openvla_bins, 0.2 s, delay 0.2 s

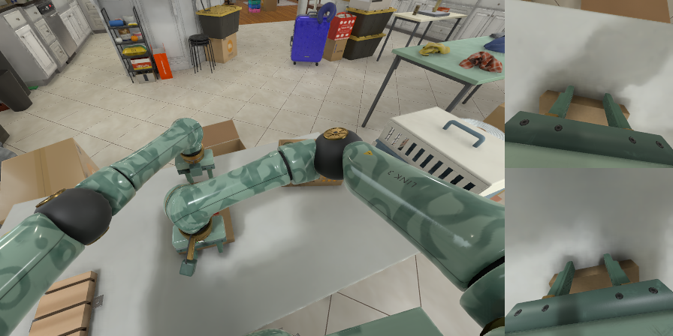R -118 217 512, 1 70 71, -97 18 -16, 55. L -176 43 672, 0 66 76, 97 -17 16, 55. Base. Head -12 47. Camera 1343, 0 -68 -74

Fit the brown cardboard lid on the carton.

127 126 131 128 128 128 127 129 131 125 128 128 128 126 128 128 128 128 128
